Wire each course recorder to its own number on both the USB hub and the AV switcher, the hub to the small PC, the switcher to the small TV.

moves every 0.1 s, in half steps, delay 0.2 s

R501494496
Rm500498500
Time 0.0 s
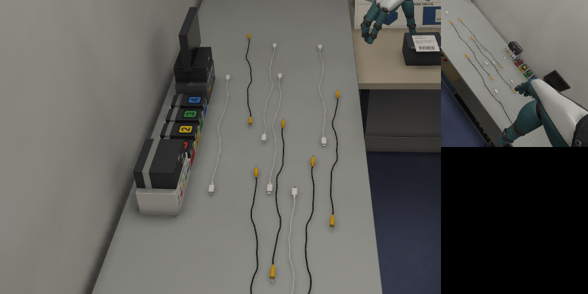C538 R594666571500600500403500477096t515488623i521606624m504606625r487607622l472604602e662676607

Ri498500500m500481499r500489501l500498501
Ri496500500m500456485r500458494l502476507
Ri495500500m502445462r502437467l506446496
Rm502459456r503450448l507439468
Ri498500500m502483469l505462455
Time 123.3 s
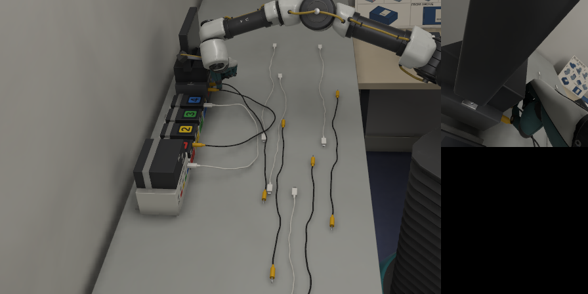C538 R479729625498599512518489598000t515541607i519554609m506545563r490543556l478542551e551659595

R501494498t506521484i505478481m500499503r500499502l500499501
R503494497t504505494i502493493m500498507r500498506l501499503
R505494497t503493500i500506499m500499506l501498507
Rt503490501i499508499m500500504r500499507l501499504
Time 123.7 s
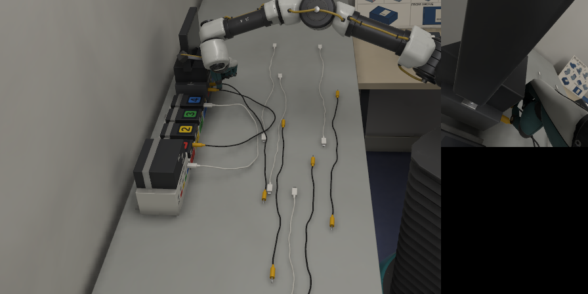C538 R479729625498599512518489598000t515541607i519554609m506544566r490542558l478541552e551658597

Rt502490502i498509500m500500506
R507496498t502492500i499504500r500499503l500500502
Rt501493500m500500503
R509494499i500499500m500500501r500500501
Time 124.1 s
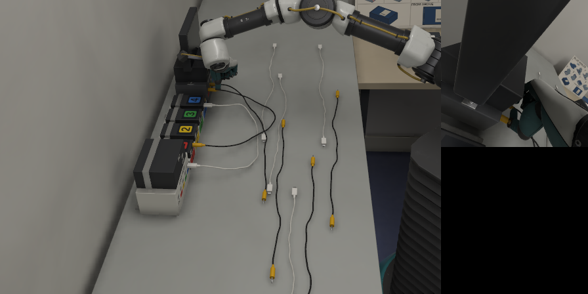C538 R479729625497599512518488598005t518533606i518563608m507543573r490540565l479540557e552657597

R509486499l500500501
R511476499t500498501
R521458499t500502500
R530448497t499504500l501500501
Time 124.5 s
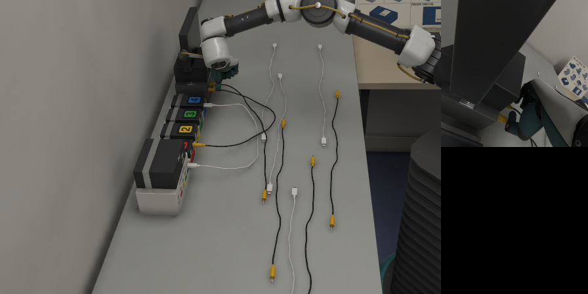C538 R480726625497599512517488598010t518528606i518562608m507543574r490540566l478540559e553655598

R526458498
hold
hold
hold
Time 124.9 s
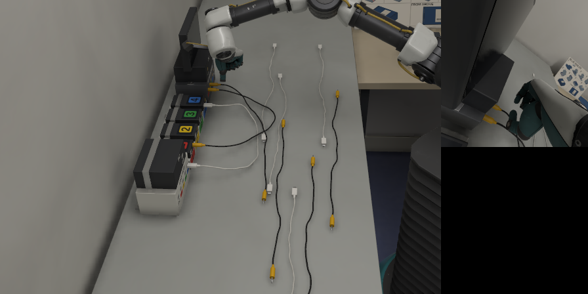C538 R484720625497599512518488598006t517531606i518562608m507543574r490540566l479540559e557651602

hold
R513492487500494500500t500499500i500501500
R519492473500488500500
R523498455500478500500
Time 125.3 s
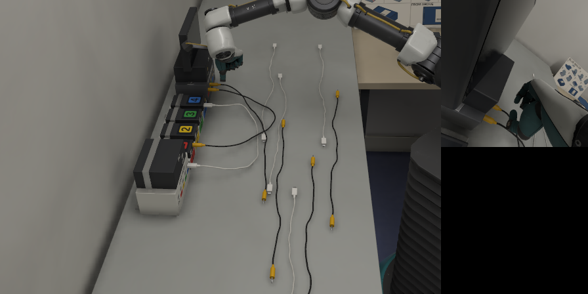C538 R484720624498599512516488598006t517531606i518562608m507543574r490540566l479540560e557651602

R522508444500472500500
R520514444500472500500
R515512454500478500500
R509506473499486502500
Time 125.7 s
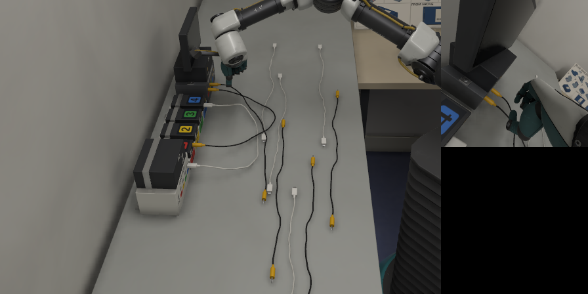C538 R487721614495599512500488599007t517531606i518563608m507543574r490540566l479540560e561647605

R506500489
hold
hold
B500500501
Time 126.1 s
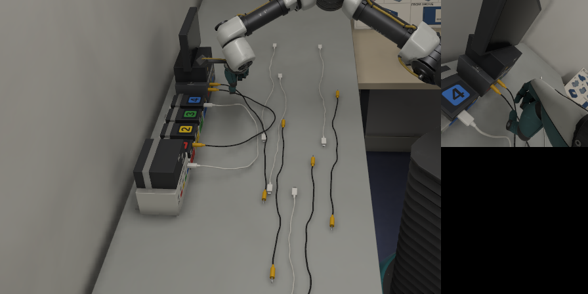C538 R488723611494599512494488599007t517531606i518563608m507543574r490540566l479540560e562647606

B498499509
B496496525
B493493544
B491490558
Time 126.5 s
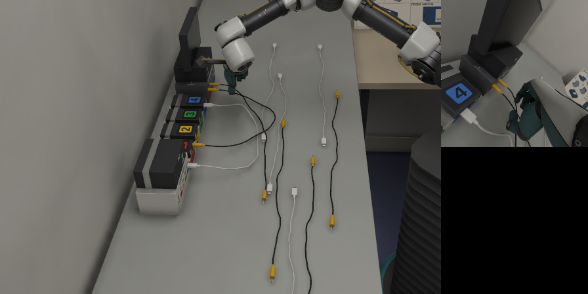C538 R485723604493599511489488599007t517531606i518563608m507543574r490540566l479540560e560647604

B489489565
B489489568
B490490566
B492491557
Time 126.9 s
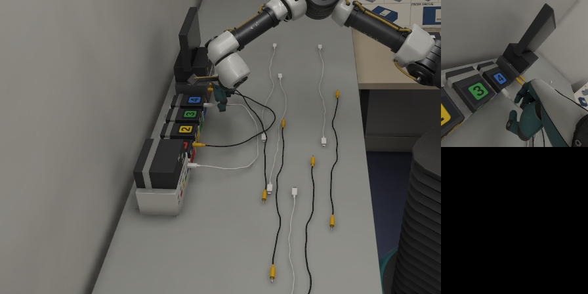C538 R477723581492599510474488596007t517531606i518563608m507543574r490540566l479540560e550647591

B494493542
B496496525
hold
R504494501500500500500
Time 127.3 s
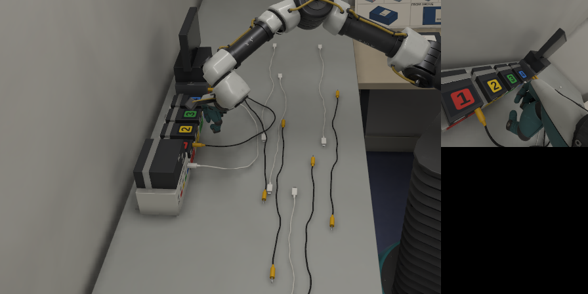C538 R473723560491599509461488591007t517531606i518563608m507543574r490540566l479540560e545647580

hold
hold
hold
R523492482497488501500
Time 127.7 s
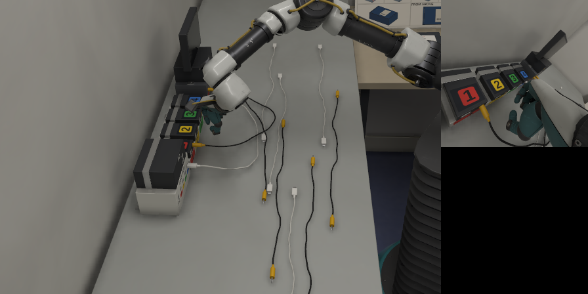C538 R473723560491599509461488591007t517531606i518563608m507543574r490540566l479540560e545647580

R545488460496474501500
R566486433494458500500
R576490420494450500500
R579496412492444499500
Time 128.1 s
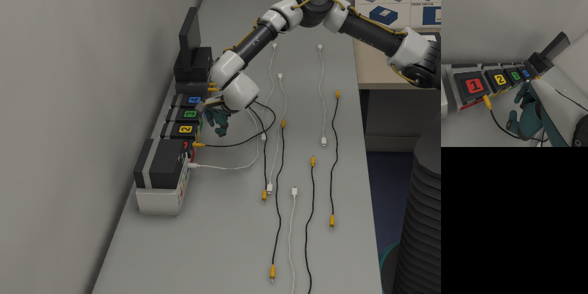C538 R480721553490599505448490585007t517531606i518563608m507543574r490540566l479540560e547645584

R578502409492442499500
R574510408490440499500
R572518408490440497500
R567528408491440495500
